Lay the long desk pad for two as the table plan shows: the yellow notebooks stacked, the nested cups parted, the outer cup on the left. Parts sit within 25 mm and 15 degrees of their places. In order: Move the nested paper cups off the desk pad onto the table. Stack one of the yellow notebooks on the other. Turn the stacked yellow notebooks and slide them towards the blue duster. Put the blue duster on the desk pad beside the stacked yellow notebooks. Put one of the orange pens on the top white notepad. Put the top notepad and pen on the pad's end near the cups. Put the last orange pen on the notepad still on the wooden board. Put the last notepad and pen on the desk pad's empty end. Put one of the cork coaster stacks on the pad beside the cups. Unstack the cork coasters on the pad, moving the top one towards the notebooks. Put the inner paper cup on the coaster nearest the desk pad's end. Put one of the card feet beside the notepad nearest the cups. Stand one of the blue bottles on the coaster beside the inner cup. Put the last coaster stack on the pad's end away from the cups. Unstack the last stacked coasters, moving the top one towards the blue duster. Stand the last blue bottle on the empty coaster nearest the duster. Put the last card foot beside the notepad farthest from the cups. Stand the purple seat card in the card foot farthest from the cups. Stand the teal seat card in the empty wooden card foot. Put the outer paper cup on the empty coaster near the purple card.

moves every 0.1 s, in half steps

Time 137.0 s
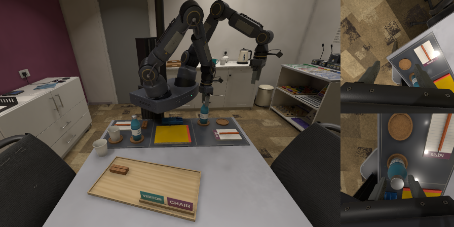C528 R551610487500600500517500401048e521486456 L620572478500600500435500424076e571477529

R498488500
R498466500
R494454494500502498500
R485454487500506498500
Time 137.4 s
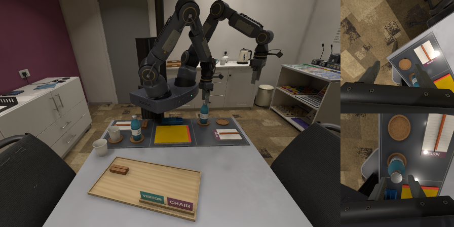C528 R551603486500600500516500401048e516483455 L620572478500600500435500424076e571477529

R471464468500512500497
R453474442500518500500
R435484419500518500500
R422492404500516500500
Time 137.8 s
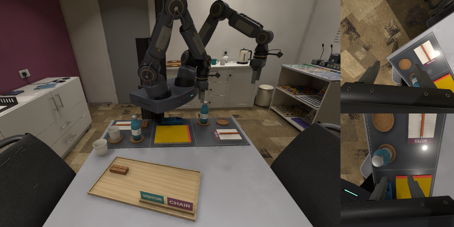C528 R540598472501600500504500400045e503477448 L620572478500600500435500424076e571477529

R414498397500514500500
R412504399500510500500
R412508399498508502500
R412512401498508502500
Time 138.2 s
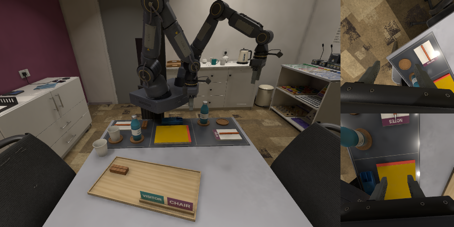C528 R521599450500600500496500400045e484474440 L620572478500600500435500424076e571477529

R408516403498508500500
R408520407498506500500
R407524409500506502500
R403528409500506502500
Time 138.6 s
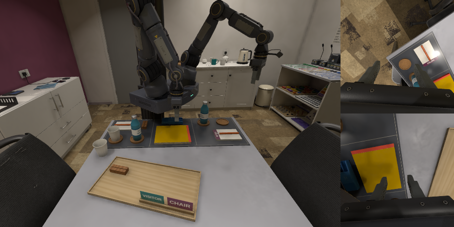C528 R501604430500600501491501400045e469474435 L620572478500600500435500424076e571477529

R403532415498506500500
R401536420498508500500
R399540422498508502500
R398542426498508502500
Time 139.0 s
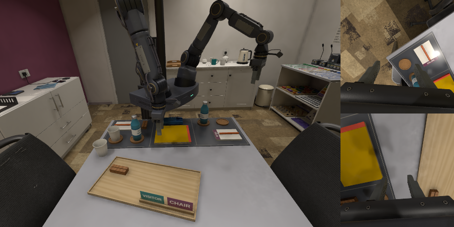C528 R479613412500600501485501401045e460479428 L620572478500600500435500424076e571477528

R398546428498508500500
R396548430498506500500
R396550434498506500500
R397552436498508500500
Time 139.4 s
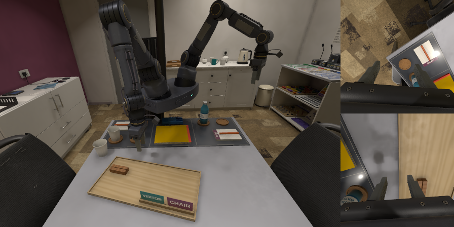C528 R457624397500600500480500402045e448489419 L620572478500600500435500424076e571477528

R399552440500508500500
R403550443500508500500
R414544453498506500500
R433532465498506502500
